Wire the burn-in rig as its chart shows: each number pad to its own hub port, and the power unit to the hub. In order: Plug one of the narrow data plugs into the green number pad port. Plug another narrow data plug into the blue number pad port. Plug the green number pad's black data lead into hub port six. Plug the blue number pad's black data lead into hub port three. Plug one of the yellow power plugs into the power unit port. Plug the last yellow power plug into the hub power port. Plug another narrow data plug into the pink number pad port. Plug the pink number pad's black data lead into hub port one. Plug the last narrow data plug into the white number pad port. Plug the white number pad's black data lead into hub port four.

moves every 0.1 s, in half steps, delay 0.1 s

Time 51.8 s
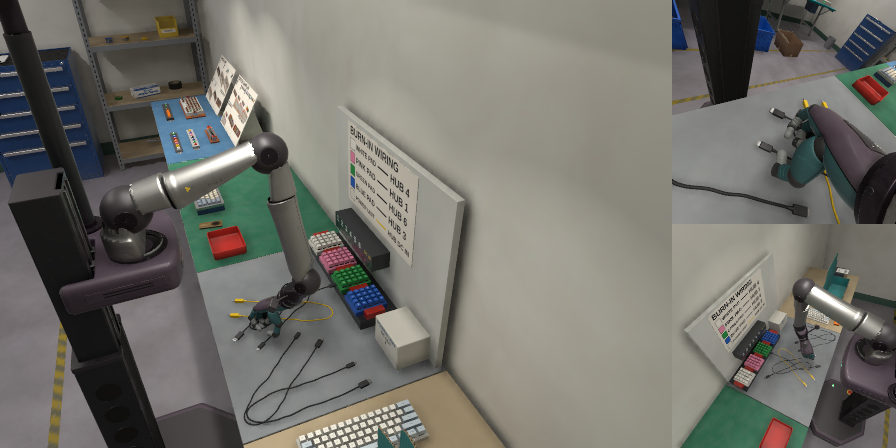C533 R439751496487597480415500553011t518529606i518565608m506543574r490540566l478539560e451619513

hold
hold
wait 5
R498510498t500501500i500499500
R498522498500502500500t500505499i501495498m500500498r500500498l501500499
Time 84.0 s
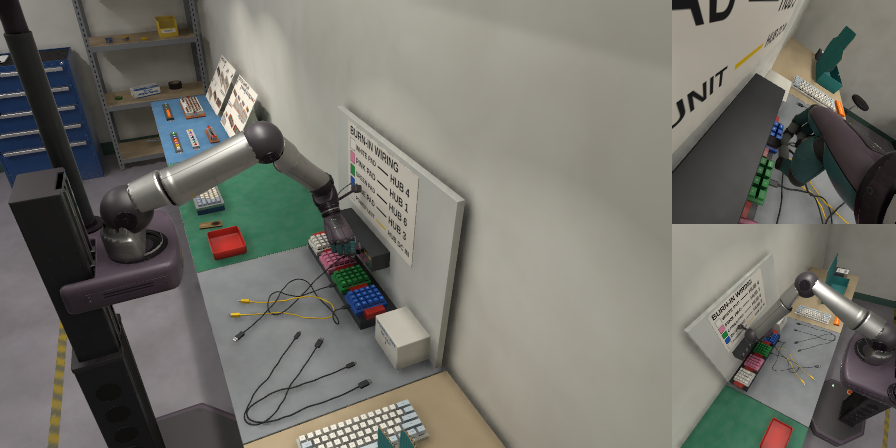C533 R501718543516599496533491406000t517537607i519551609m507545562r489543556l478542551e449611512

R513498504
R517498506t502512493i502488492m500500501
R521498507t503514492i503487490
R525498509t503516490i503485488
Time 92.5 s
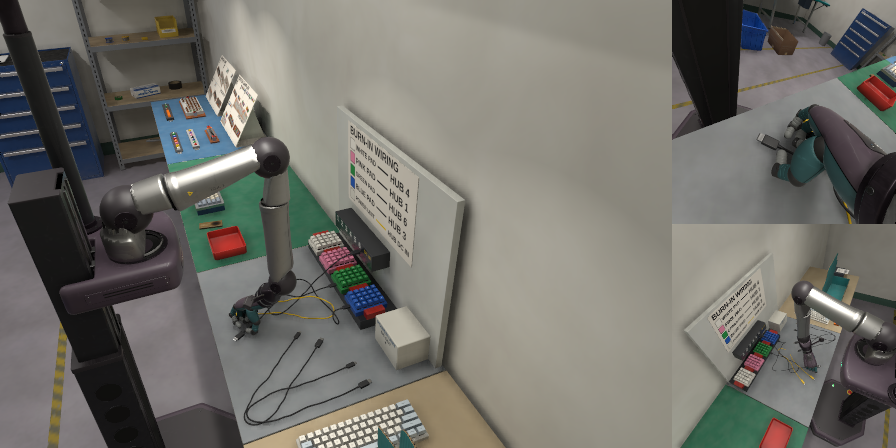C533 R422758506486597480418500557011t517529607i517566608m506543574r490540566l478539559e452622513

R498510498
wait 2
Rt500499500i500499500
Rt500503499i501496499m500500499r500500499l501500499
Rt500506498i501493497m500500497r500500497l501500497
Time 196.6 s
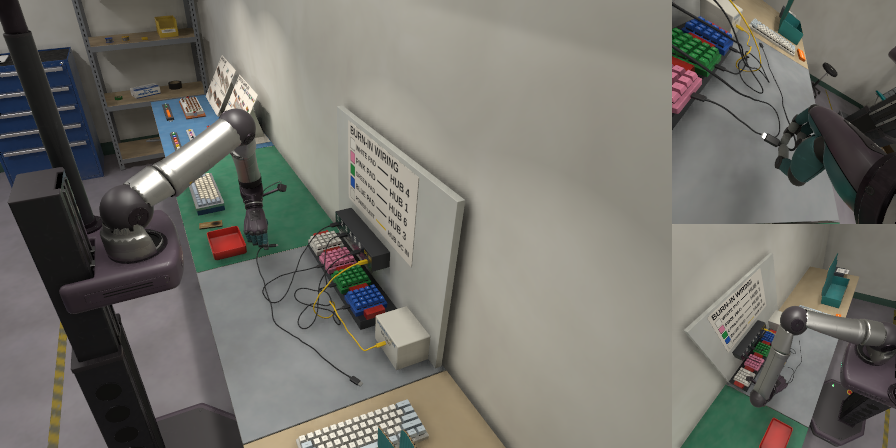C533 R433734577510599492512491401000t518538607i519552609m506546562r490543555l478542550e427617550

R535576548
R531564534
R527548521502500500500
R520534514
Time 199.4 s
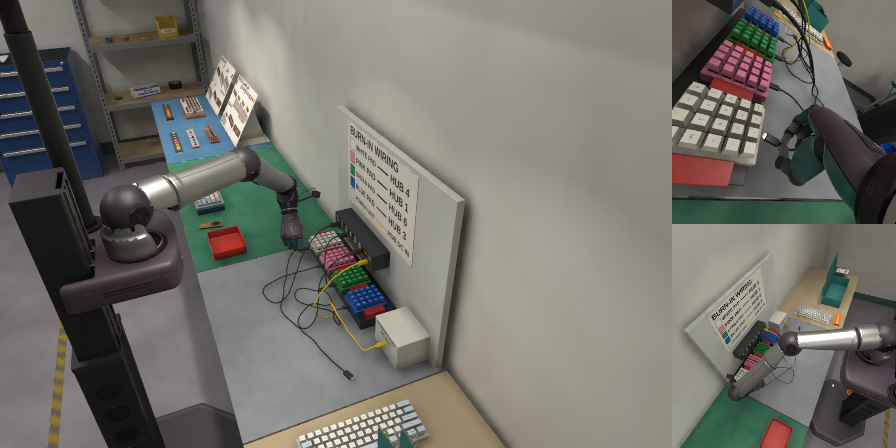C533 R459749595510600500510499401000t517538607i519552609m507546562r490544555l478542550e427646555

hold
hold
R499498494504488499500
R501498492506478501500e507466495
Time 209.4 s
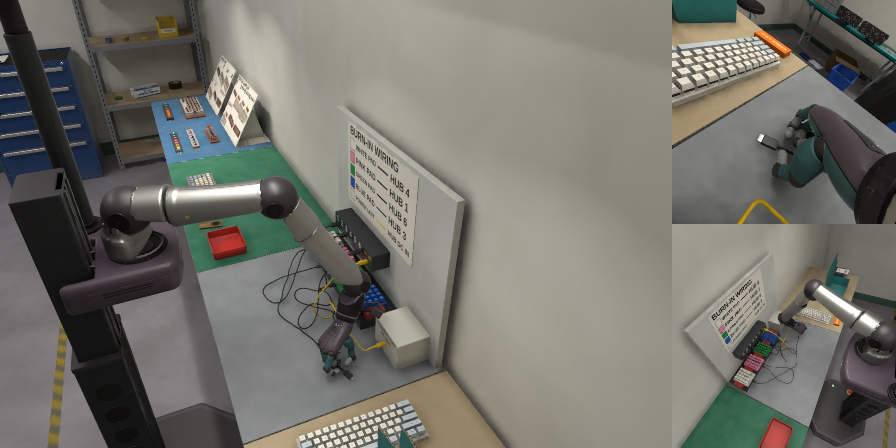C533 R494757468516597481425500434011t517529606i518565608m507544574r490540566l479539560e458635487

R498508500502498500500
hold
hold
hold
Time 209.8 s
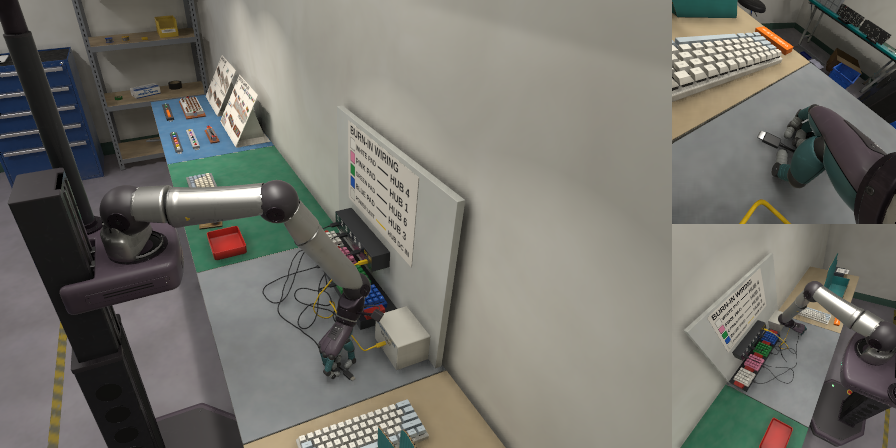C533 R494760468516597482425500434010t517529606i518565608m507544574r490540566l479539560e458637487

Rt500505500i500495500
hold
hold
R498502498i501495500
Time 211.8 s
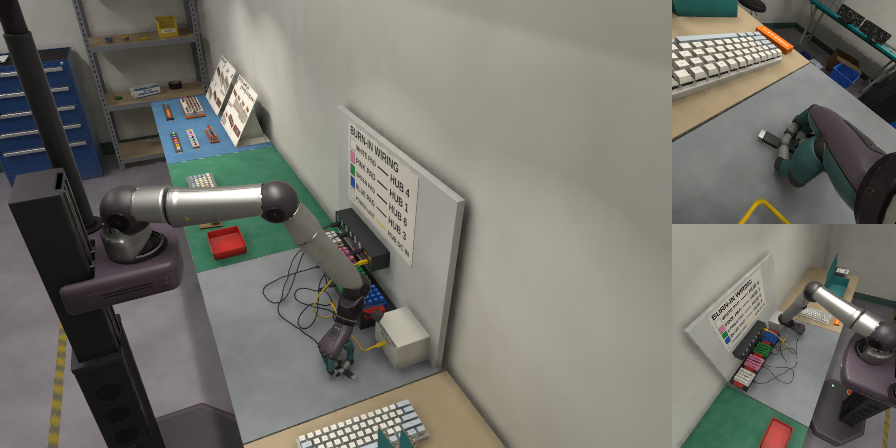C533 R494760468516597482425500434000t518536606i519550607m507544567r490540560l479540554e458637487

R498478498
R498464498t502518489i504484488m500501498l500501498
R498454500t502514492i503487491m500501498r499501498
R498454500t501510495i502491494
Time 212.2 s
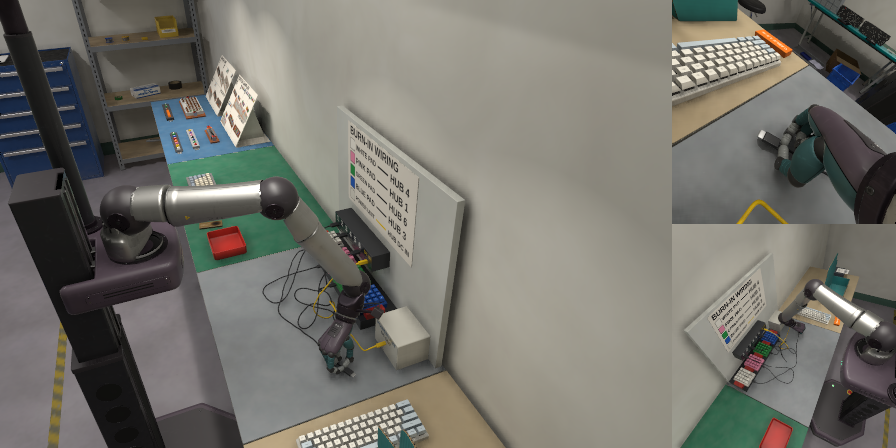C533 R494757468516597482425500434000t518536606i519550608m507545564r490541557l479541552e458635487

R498460500l500501499
R498474500r500502499
hold
R498494500
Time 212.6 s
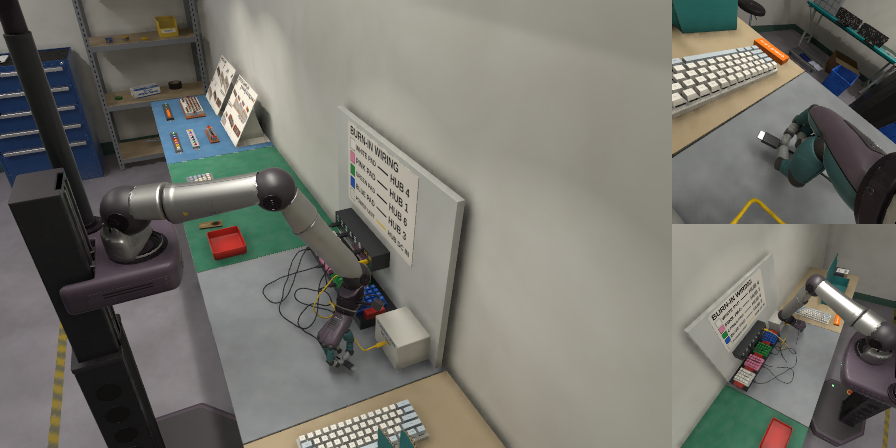C533 R494751468516597482425500434000t518536607i519550608m507545563r490543556l478542551e457629486

hold
hold
hold
R498482498
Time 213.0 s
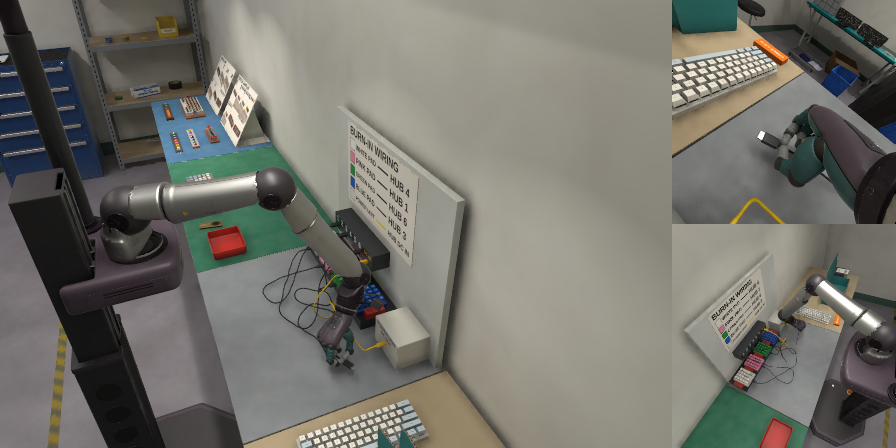C533 R494751468516597482425500434000t518536607i519550608m507545563r490543555l478542550e457628486

R496466501
R488442502500496500500
R478428505500490502500
R463410511502484502500e473400508
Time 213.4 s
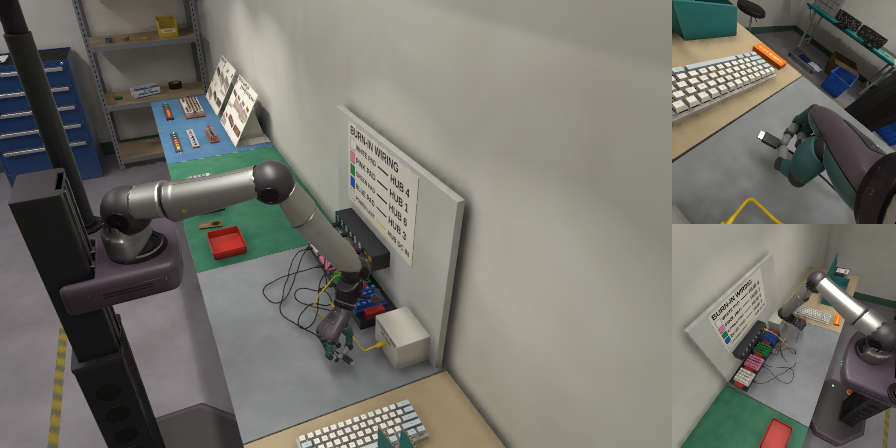C533 R494746468516597482425500433000t518536607i519550608m507545563r490543555l478542550e456624486

R448400519502478502500
R430398533502472502500t501512493i502489492
R420402549503468504500t502514492i503487491
R416410568504466503500t502516491i503486490
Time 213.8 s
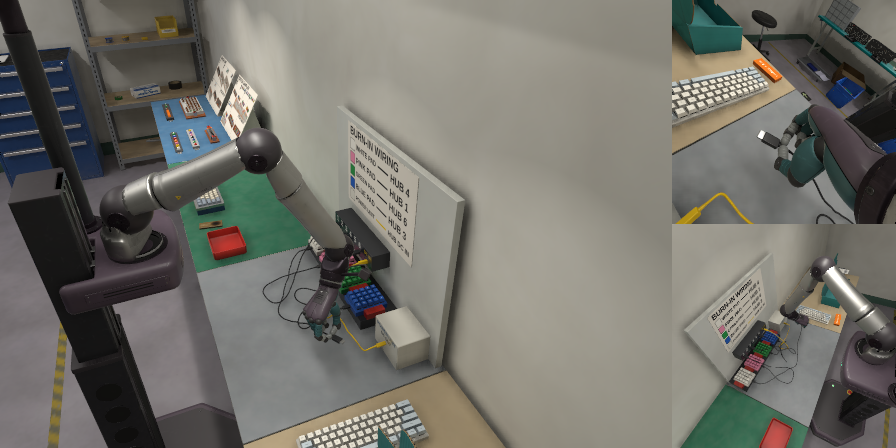C533 R486731471518597485434501425000t518536607i519550608m507545563r490543555l478542550e451606487

R418418581504464503500t502518489i503484488
R426432596504462503500t502519488i504483486
R433442606503460506500t502520487i504482485
R445452618503460506500
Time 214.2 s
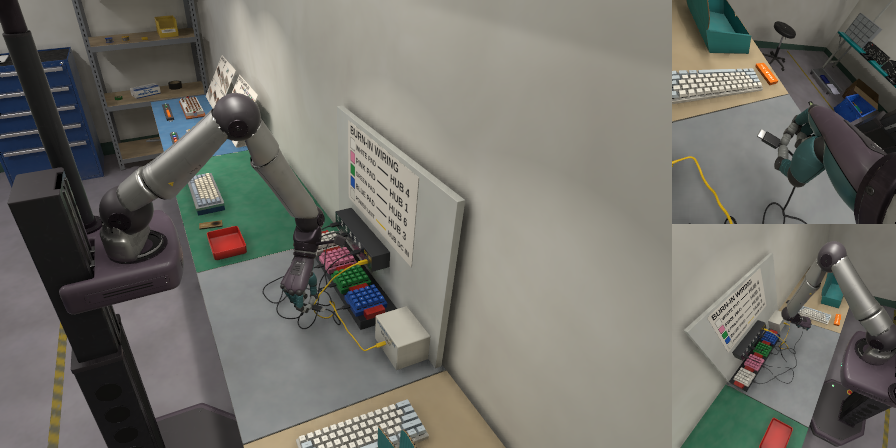C533 R472716486519598492453502412000t518536607i519550608m507545563r490543555l478542550e440589493

R456460625503460506500
R469470631503460506500t502518489i504483487
R479478634503460506500t502515491i503486490
R490486638503460506500t501510495i502490494m500500499
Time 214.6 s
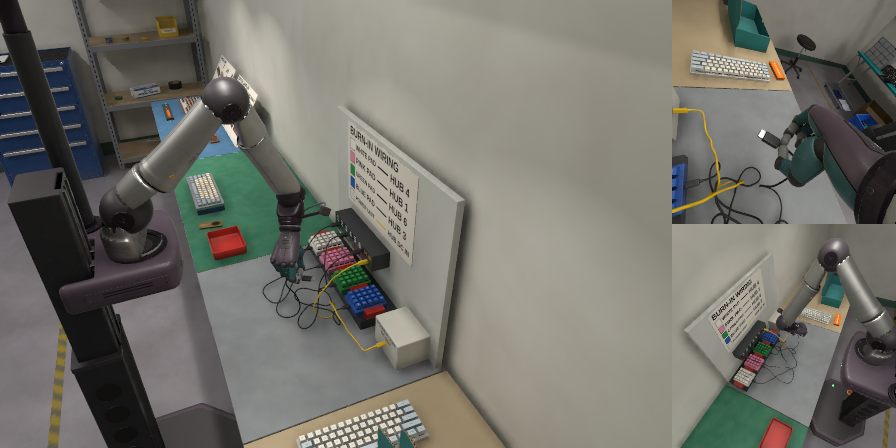C533 R465709508517599498475502403000t518537607i519550608m507545562r490543555l478542550e434583501

R500494639503462506500i502490493e496520563
R512502638503464504500
R522510634503468504500m500500501
R529518625503472504500
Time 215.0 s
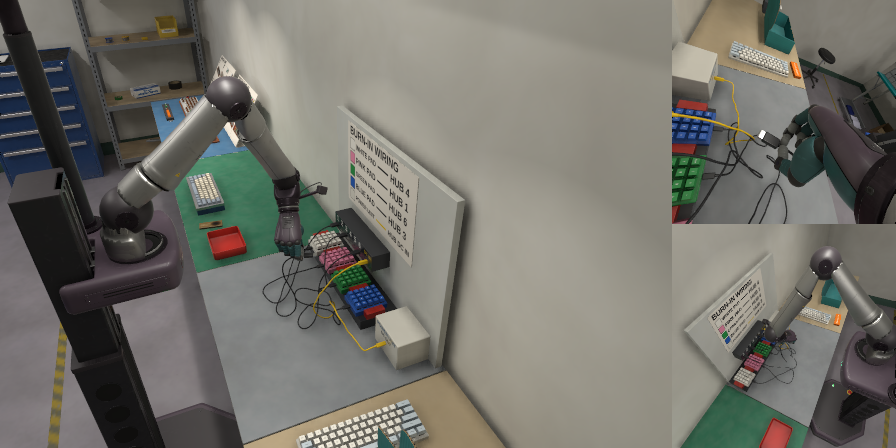C533 R466708531514599502496503400000t518536607i520550608m507545562r490543555l478542550e433585511

R535524610503476504500
R536530588502482502500t501512493i502489492
R535530566t501511494i502490493
R532526544
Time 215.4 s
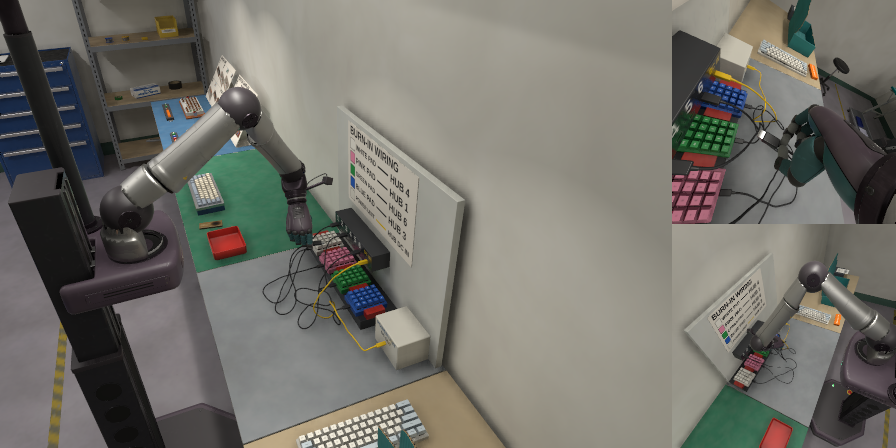C533 R472713549511599504509503400000t518536607i520550608m507545563r490543555l478542550e436594520

R528520527
R518512512
hold
hold
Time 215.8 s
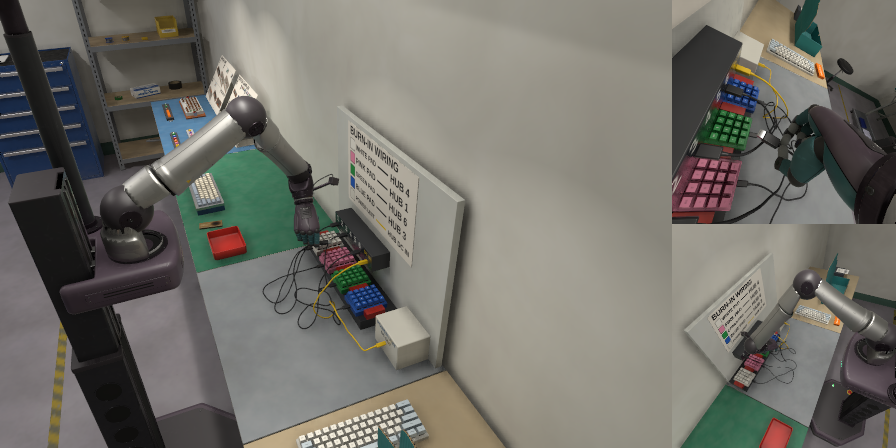C533 R476716554511599505510504401000t518536607i519550608m507545563r490543555l478542550e439600524

hold
R500498498500498500500
hold
hold
hold
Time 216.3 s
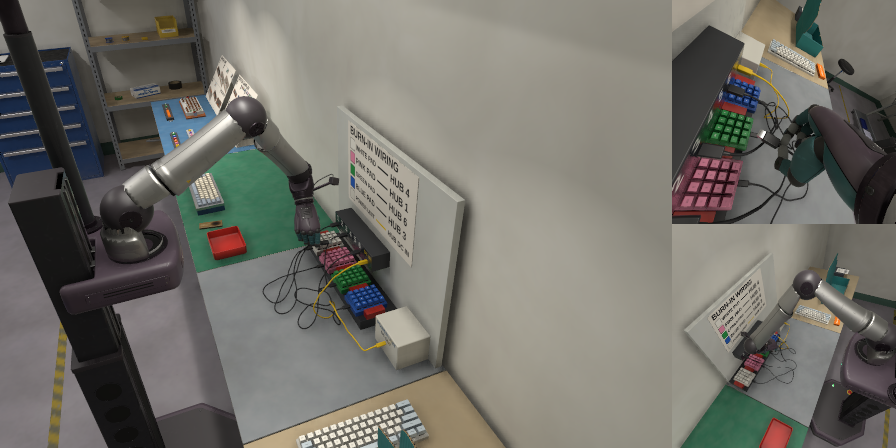C533 R476716555511599505511504401000t518536607i519550608m507545563r490543555l478542550e439601524

hold
hold
hold
R499498494
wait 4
R510500499498494500500
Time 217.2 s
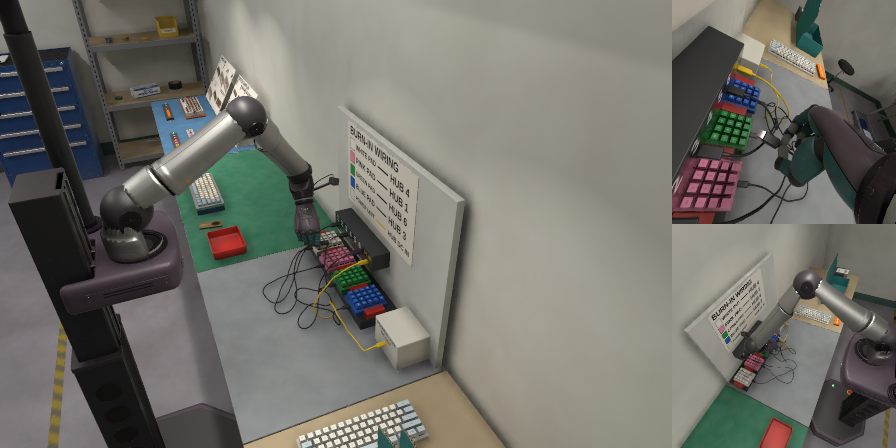C533 R476716554511599505511504401000t518536607i519550608m507545563r490543555l478542550e439600524

R520502501496486503500
R535504503494476503500
R545506504495470505500
R551506505495468505500
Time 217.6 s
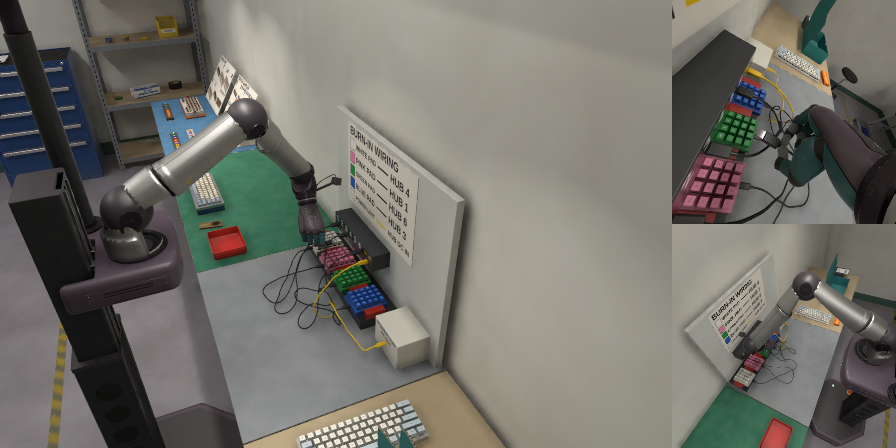C533 R480717555509600503520502402000t518536607i519550608m507545563r490543555l478542550e439602525

R551506503495468505500
R545504506496472503500
R537502505496480501500
R527500507498488500500
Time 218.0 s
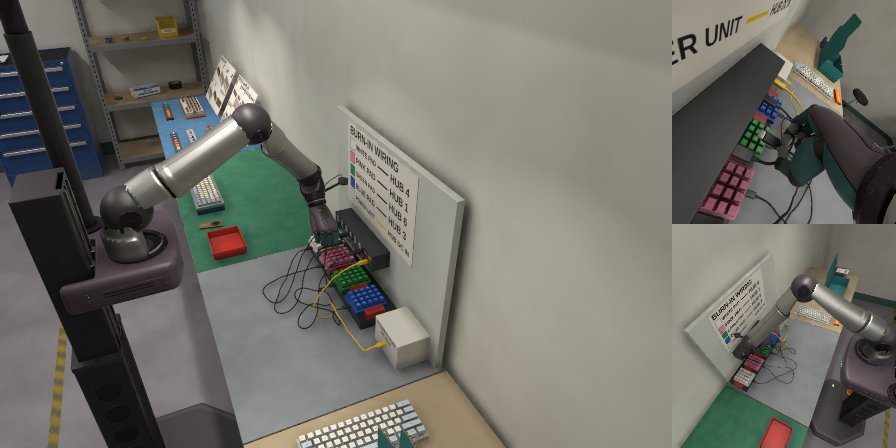C533 R488718556506600502536499407000t518536607i519550608m507545563r490543555l478542550e441605525

R519500504
hold
R504498499
hold
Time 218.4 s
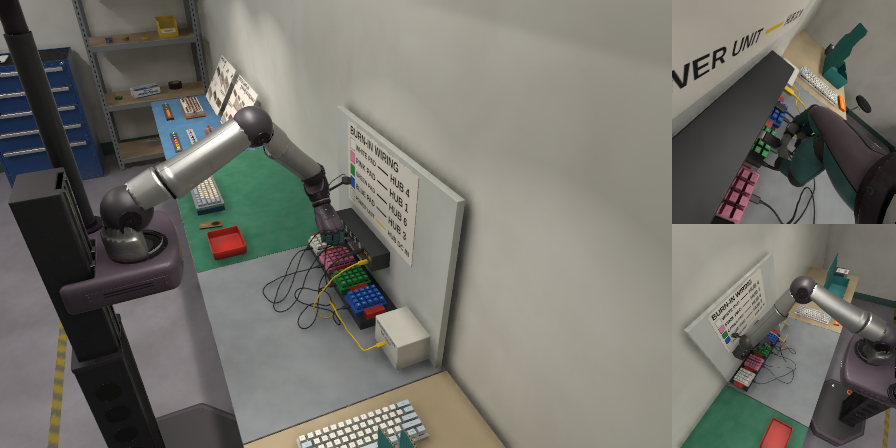C533 R491718557506600501540499408000t518536607i519550608m507545563r490543555l478542550e442607525

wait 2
R502498500502500500500
R504498499504500499500
R506498501
R506498499
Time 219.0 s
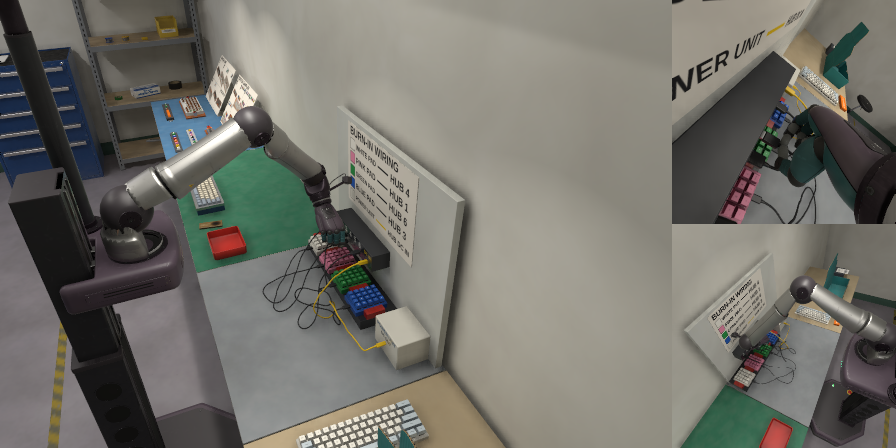C533 R492718557506600502540500408000t518536607i519550608m507545563r490543555l478542550e442607525

R508498501
R508498501
Rt502513493i503489492
Rt502514491i503487490
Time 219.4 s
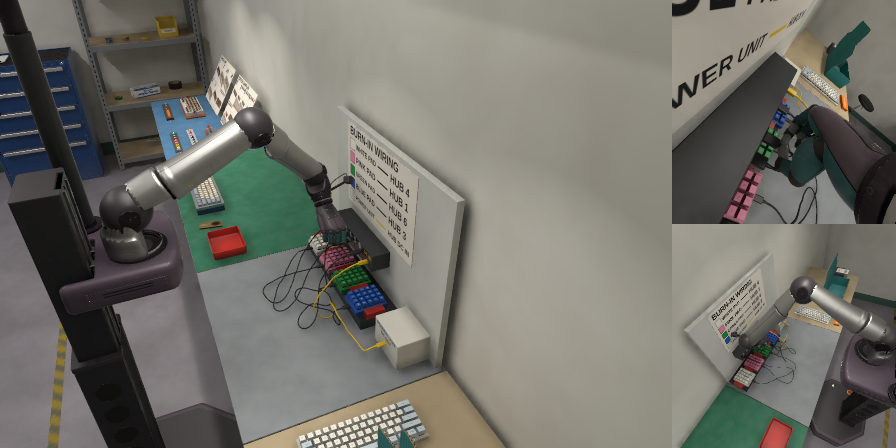C533 R493718558506600503540500408000t517536607i519550608m507545563r490543555l478542550e442607525

Rt502516490i503485489
Rt503518489i504484487
Rt503520487i504482485
R504496499
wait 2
R508498501
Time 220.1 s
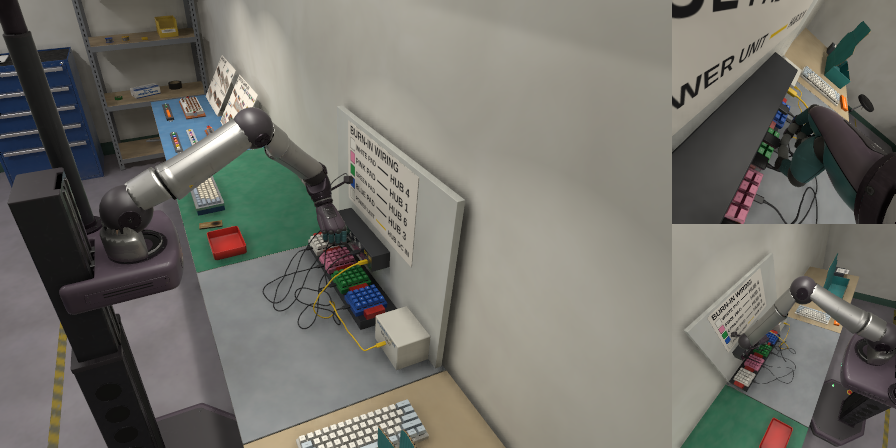C533 R493718558506600503540500408000t517537607i519550608m507545563r490543555l478542550e442608525

R514498502
R517498504
R519496506
hold
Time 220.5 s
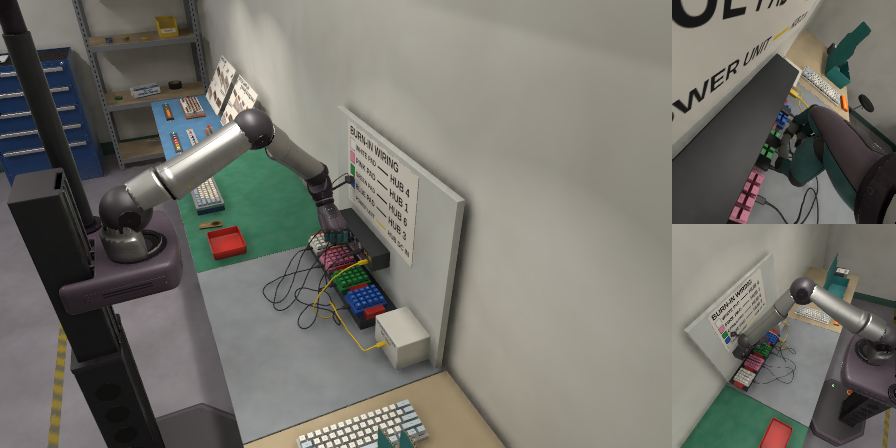C533 R494718558506600503540500408000t517537607i519550608m507545563r490543555l478542550e442608525

hold
R508496499
R504496497
R499496496
R495496495
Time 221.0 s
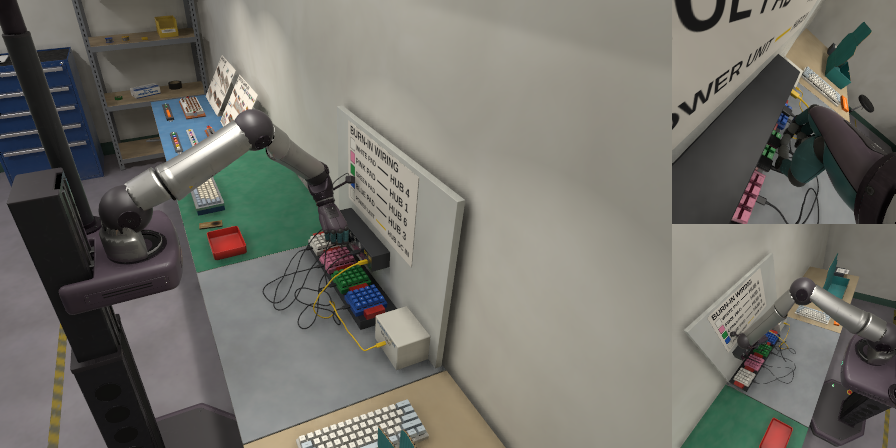C533 R494718558506600503540500408000t517537607i519550608m507545563r490543555l478542550e443609525

hold
hold
Rt503519488i504483486
Rt502514492i503486490m500500499
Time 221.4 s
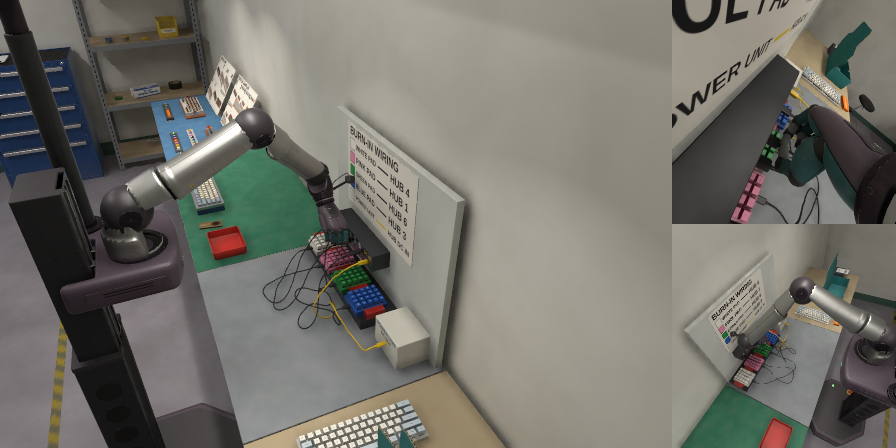C533 R494718558506600503540500408000t517537607i519550608m507545563r490543555l478542550e442608525

Rt501511494i502489492
Rt502513492i503488490
Rt502515491i503486489
Rt502517489i503484487m500500501
Rt502516490i503486489r500500501l500500501
Rt501509494i501495494m499499505r500498504l501498504
Rt500502498i499505498m499501507r500497508l501498506
Rt500499499i499509499m499499510r500498505
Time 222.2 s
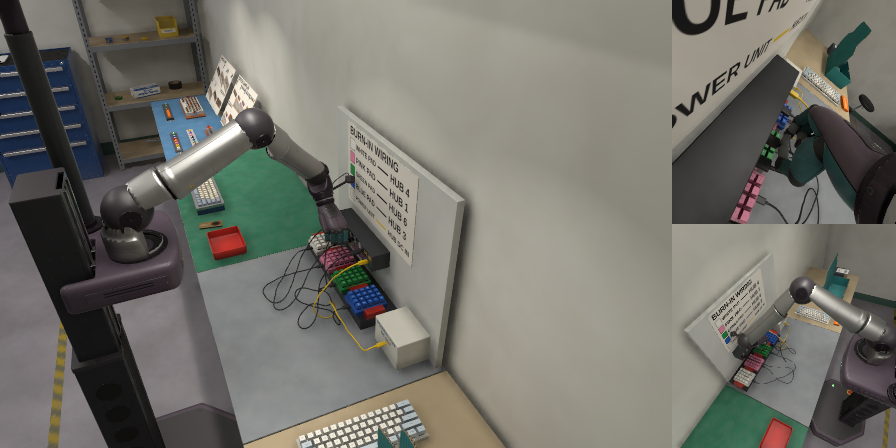C533 R494718558506600503540500408000t517537607i519550608m507545563r490543557l478542552e442608525

Rt500498500i499509500m500499507
Rt500497500i499505501r500500502l500500502
Rm500500502
Rt500499500r500500502l500500502
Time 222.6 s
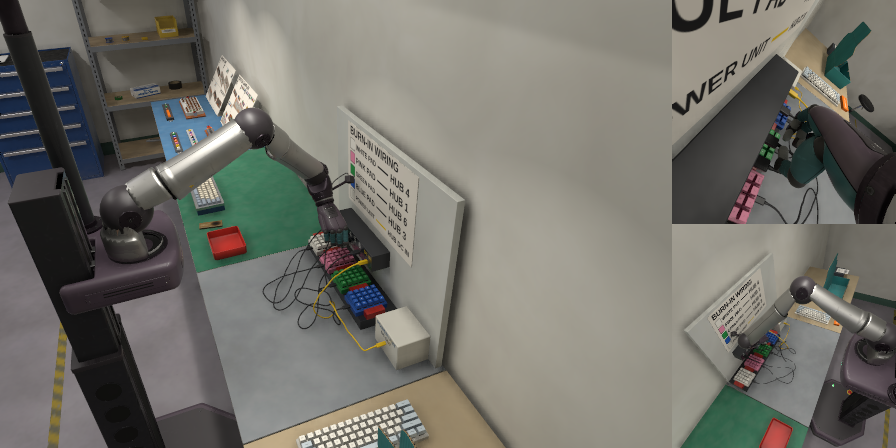C533 R494718558506600503540500408001t517535606i518560607m506543573r490541563l479540557e442608525

R498490498i500499500r500500502
R496474497t500501500r500500502
R485456492l500499501
R468440484
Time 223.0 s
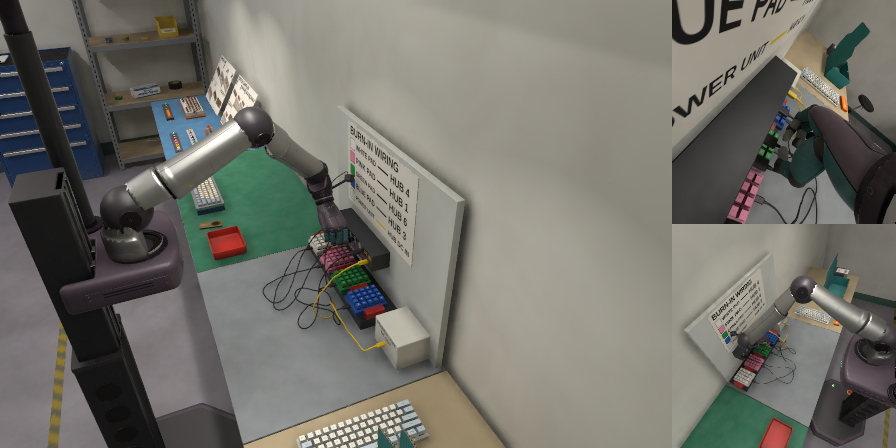C533 R494717558506600503540500408002t517534606i518559608m506544574r490540565l478540559e442607524

R440436474e467424478
R414436463
R395444453
R384454449
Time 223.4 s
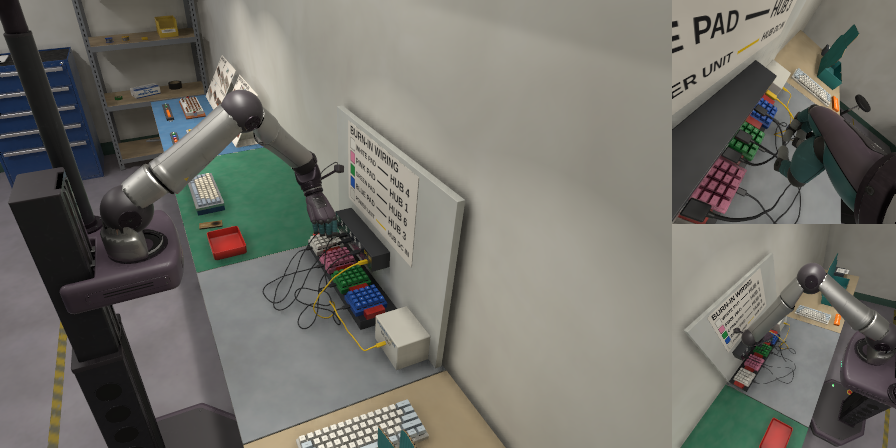C533 R484706554506600503540500408001t517535606i518559608m506544574r490540566l478539559e437596521

R378466445
R376476446
R380486447
R391494452
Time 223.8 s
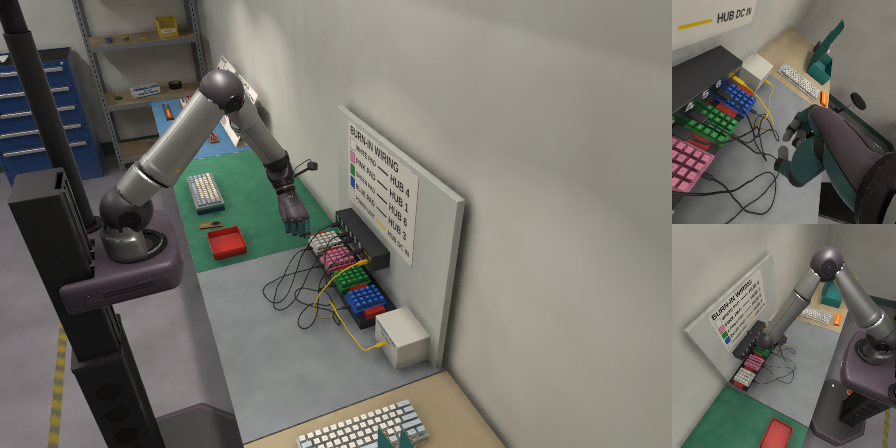C533 R464700546507600503540500408001t517535606i518559608m506544574r490540566l478539559e429582516

R408500460
R429502467
R453502478
R474502487
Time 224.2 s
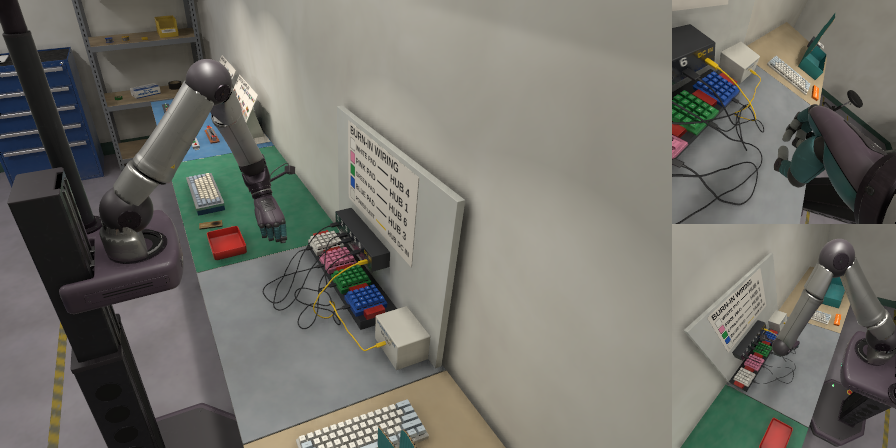C533 R450700540507600503540500408001t517535606i518559608m506544574r490540566l478539559e423576514

hold
hold
hold
Rt499487500i498512500
Rt498479505i497524506
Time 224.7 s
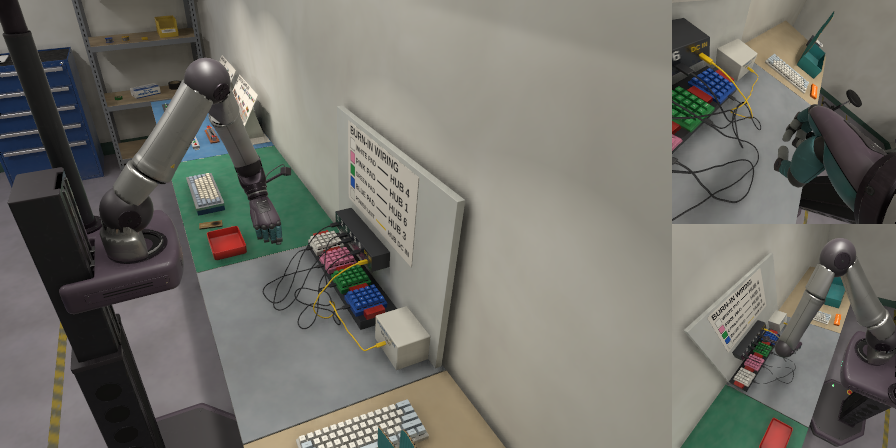C533 R447701539506600503540500408001t517535606i518559608m506544574r490540566l478539559e422576514

Rt498478513i496530516
Rt499472517i499536514
Rt500472512
Rt501478504
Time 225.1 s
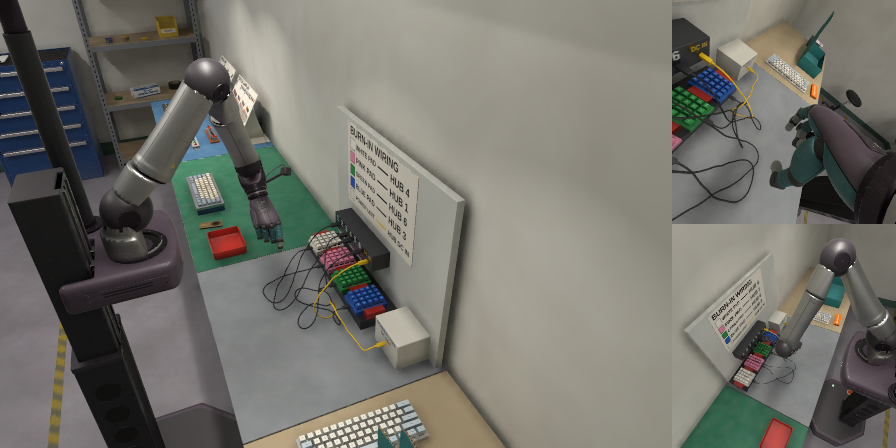C533 R447701539506600503540500408043t516511619i514593623m506544574r490540566l478539559e422576514

Rt499489499
Rt499496499
hold
hold
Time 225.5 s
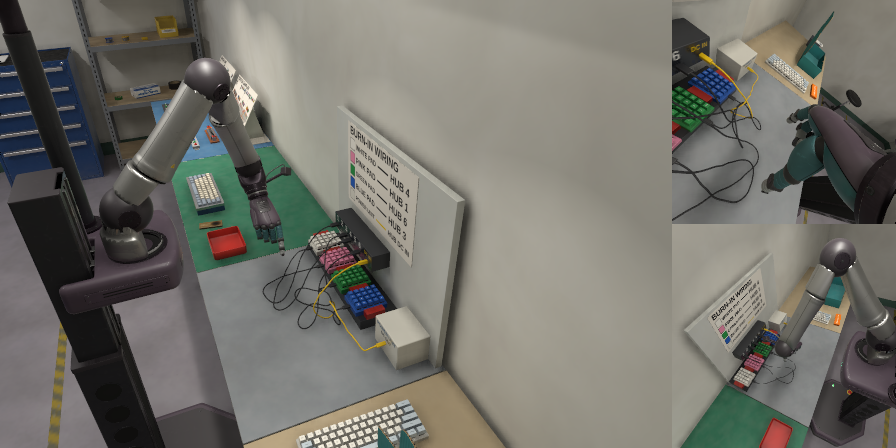C533 R447701539506600503540500408071t516489623i516606623m506544574r490540566l478539559e422576514

hold
hold
hold
hold
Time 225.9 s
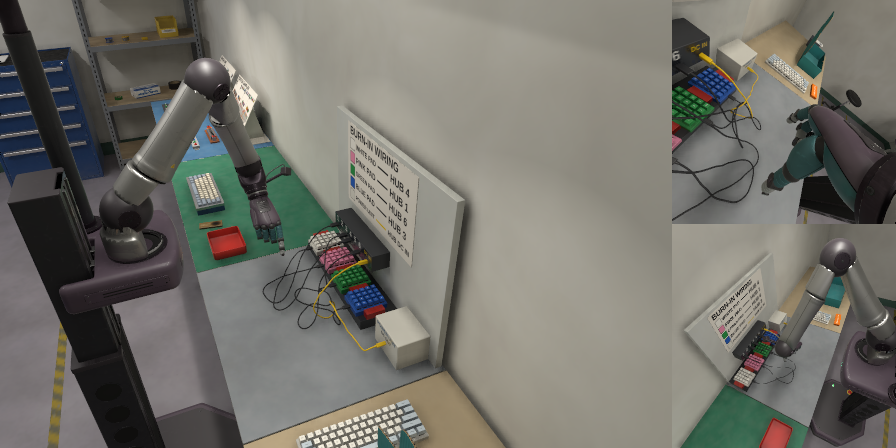C533 R447701539506600503540500408072t515488623i516606623m506544574r490540566l478539559e422576514

hold
hold
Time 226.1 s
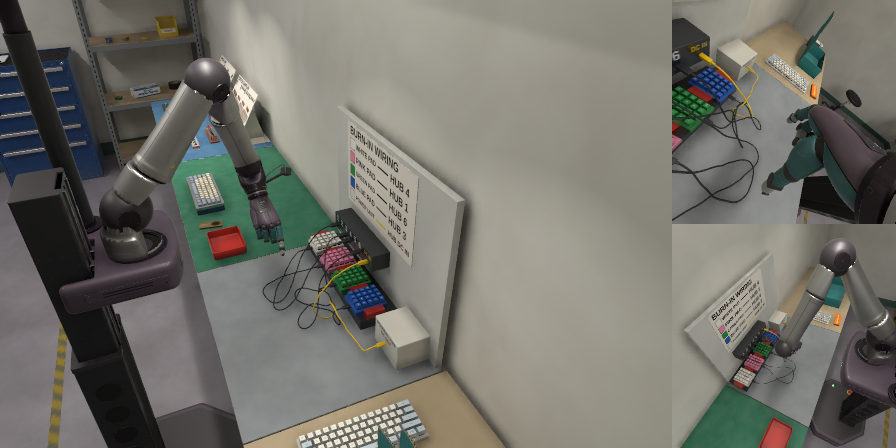C533 R447701539506600503540500408072t515488623i516606623m506544574r490540566l478539559e422576514

hold
hold
hold
hold
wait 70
done
